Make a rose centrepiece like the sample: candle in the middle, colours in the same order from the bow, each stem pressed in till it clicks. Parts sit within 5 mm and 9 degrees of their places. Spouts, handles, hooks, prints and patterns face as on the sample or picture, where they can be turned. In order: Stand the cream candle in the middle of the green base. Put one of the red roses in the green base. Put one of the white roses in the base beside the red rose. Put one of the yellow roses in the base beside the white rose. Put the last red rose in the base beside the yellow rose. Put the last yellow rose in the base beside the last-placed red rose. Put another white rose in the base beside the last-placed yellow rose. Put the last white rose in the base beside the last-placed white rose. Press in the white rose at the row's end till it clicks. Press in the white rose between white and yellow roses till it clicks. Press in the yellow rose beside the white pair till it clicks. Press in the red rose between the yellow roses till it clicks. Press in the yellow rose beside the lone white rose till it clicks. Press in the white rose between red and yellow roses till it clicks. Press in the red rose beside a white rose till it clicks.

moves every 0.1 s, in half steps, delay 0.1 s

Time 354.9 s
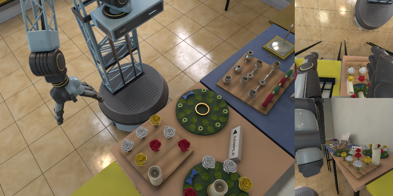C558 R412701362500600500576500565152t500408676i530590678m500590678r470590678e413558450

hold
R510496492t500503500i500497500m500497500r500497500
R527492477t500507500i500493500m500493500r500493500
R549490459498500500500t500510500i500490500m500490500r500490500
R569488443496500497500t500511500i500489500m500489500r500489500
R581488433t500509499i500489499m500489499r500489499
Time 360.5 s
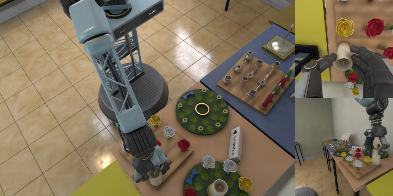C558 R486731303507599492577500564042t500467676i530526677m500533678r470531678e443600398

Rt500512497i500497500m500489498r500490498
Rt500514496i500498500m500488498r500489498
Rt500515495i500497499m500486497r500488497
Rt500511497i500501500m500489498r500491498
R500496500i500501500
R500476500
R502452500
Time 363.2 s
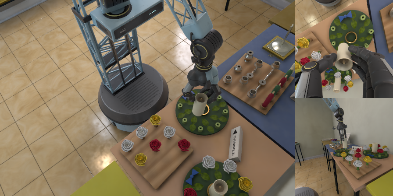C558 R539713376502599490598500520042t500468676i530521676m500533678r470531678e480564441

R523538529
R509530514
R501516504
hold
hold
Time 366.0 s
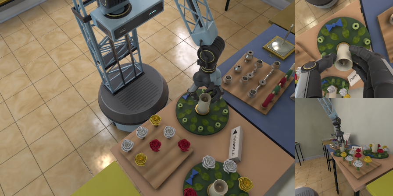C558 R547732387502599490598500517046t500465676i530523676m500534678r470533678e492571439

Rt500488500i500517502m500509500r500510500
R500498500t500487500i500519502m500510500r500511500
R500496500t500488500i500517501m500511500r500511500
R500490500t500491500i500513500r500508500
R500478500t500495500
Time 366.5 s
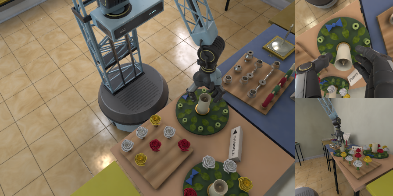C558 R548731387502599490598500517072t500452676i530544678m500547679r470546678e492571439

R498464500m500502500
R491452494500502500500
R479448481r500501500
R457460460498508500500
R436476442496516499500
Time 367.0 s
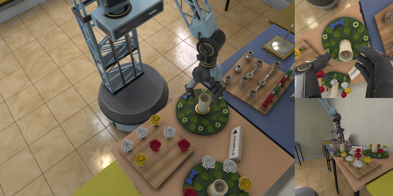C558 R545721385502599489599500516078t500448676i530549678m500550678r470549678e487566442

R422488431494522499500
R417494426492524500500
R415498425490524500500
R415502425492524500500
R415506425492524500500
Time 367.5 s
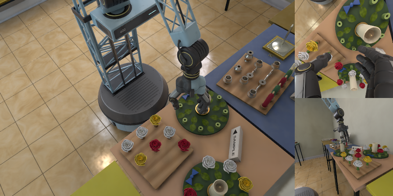C558 R525719366500599483600500497078t500448676i530549678m500550678r470549678e479564440

R418508424491524502500
R417512426491524502500
R417514426491524502500
R417516426491524502500
R422520431491522504500
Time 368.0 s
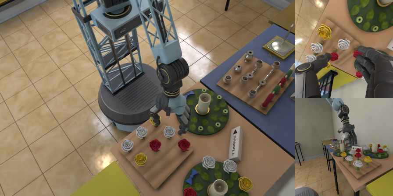C558 R506721349495597478597500477078t500448676i530549678m500550678r470549678e476568434

R434524442493514503500
R448528455496508501500
R467526471
R486524487
R498514498
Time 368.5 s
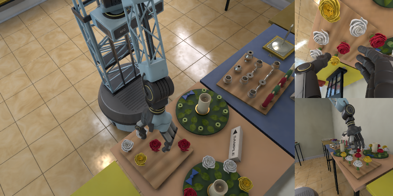C558 R490728334491596475594500466078t500448676i530549678m500550678r470549678e474574425

hold
hold
hold
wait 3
R498522502t500504500i500496500m500497500r500497500
R498546502t500507500i500493500m500493500r500493500
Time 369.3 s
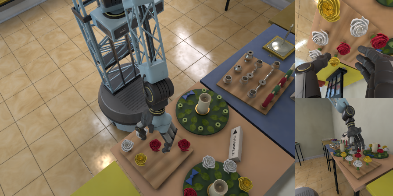C558 R490729334491596474594500466078t500448676i530549678m500550678r470549678e475575424

R498556502t500510500i500490500m500490500r500490500
R500546502t500512500i500489500m500488500r500488500
R499528504t500512500i500488500m500488500r500488500
R500514500t500512500i500488500m500488500r500488500
Rt500512500i500488500m500488500r500488500
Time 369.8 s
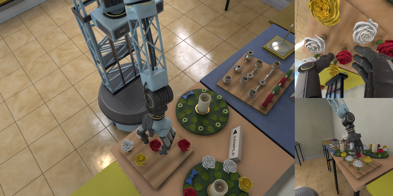C558 R489739335491596474594500466058t500458676i530539678m500539679r470539678e478581419

R500500500t500499500i500488500m500499499r500488500
Rt500502499i500502500m500497499r500501500
Rt500505498i500503500m500495498r500503499
Rt500508498r500503499
Ri500501499
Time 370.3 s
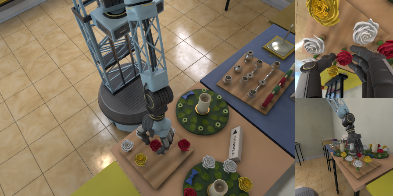C558 R489740334491596474594500466047t500464676i530529678m500535679r470528678e478581419

Rt500507498i500498499m500493498r500498499
Rt500506499m500492499
hold
hold
R500476502
R502450502
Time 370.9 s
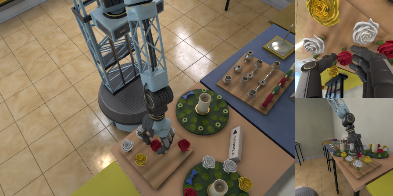C558 R489740334491596474594500466045t500467675i530528677m500535679r470527677e478581419

R506420511
R514408523500496500500
R527412546500494500500
R539430567500492500500
R550458586502492502500t500505499m500491498
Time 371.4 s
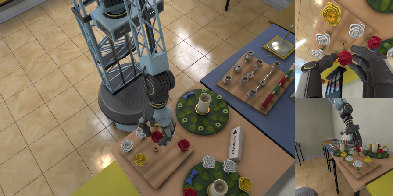C558 R492722339492596474595499468044t500467675i530528677m500534679r470527677e474569431

R556482595502492502500
R557502600502492500500
R557514598500492500500
R556524595500492500500
R556534595502492500500
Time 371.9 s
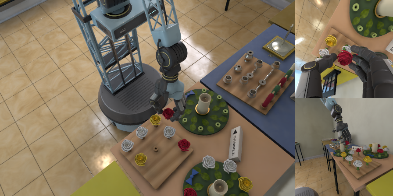C558 R506717363493596473597500475044t500467675i530528677m500534679r470527677e480561447

R554542593502492500500
R550546586502492500500
R542548572
R529546555500496500500
R518540532
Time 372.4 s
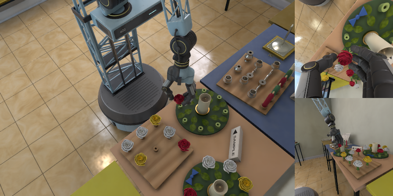C558 R519728386494596473598500481044t500467675i530528677m500534679r470527677e494562456

R509530514
R502516502
hold
hold
hold
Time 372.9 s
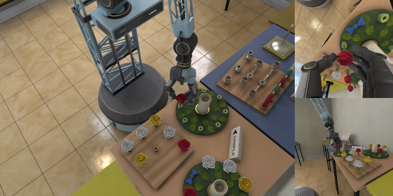C558 R521735390495596473598500482046t500466676i530528677m500535679r470527677e501565456

hold
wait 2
R498506500
R498512500
R498518502
R500522500
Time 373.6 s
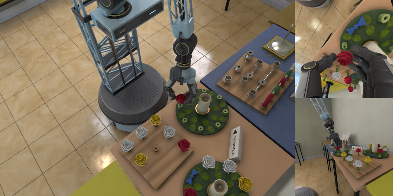C558 R521736390495596473598500482046t500466676i530528677m500536679r470527677e501566456

R500522500
R500518500
hold
R500502500
R500500500
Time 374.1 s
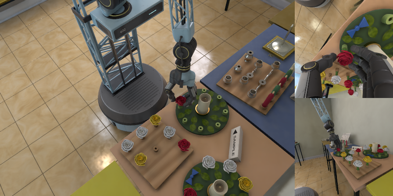C558 R521740390495596473598500482046t500466676i530528677m500536679r470527677e505569454

hold
Rt500505499m500493498
R500500500t500502500m500497500
R500502500t500499500m500501500
Ri500501500r500501500
Rt500499500i500502500r500502500
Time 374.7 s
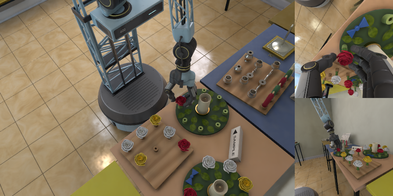C558 R521740390495596473598500483048t500465676i530528677m500537679r470527677e505569454

Rt500499500m500501500
Rt500497500i500504500m500503500r500504500
Rt500492500i500509501m500506500r500509501
R500498500t500489500i500512501m500508499r500513501
R500496500t500488500i500514501m500510499r500515501
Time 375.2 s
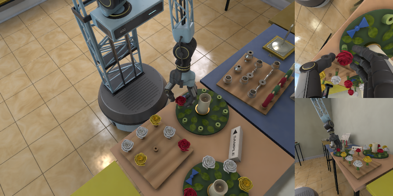C558 R521741390495596473598500483054t500462676i530532677m500540679r470531677e505569454

R500490500t500489500i500513500m500510499r500514500
R498478500m500506500
R496462497m500502500
R481448484500504500500i500503500
R462444468500506500500
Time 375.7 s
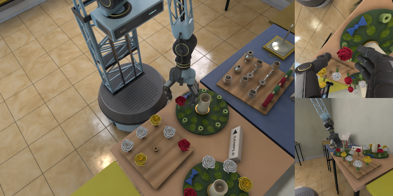C558 R520735390495596473598500483079t500449676i530549678m500551678r470549678e502566456

R439450449500510500500i500501500
R424460435500514500500
R415472427500516500500
R411482425500516500500
R413490425500516500500
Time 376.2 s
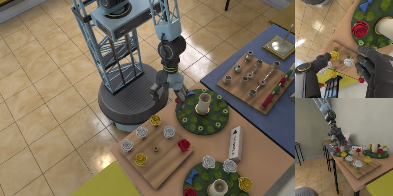C558 R503724375492596473596500472079t500448676i530550678m500550678r470549678e486560452

R413494425500516500500
R413502427500514500500
R417508430500514500500
R429516438500510500500
R443522451500508500500
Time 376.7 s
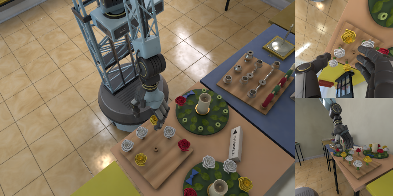C558 R481724356489596475591500460079t500448676i530550678m500550678r470549678e474563440

R465524470
R484522489
R496514497
hold
hold
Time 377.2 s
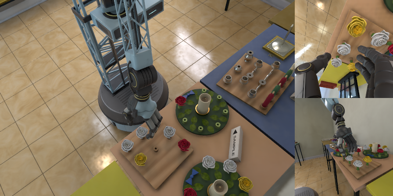C558 R475729351489596476590500457079t500448676i530550678m500550678r470549678e471567432

hold
hold
hold
hold
R500522502t500503500i500496500m500497500r500496500
R500544502t500507500i500493500m500493500r500493500
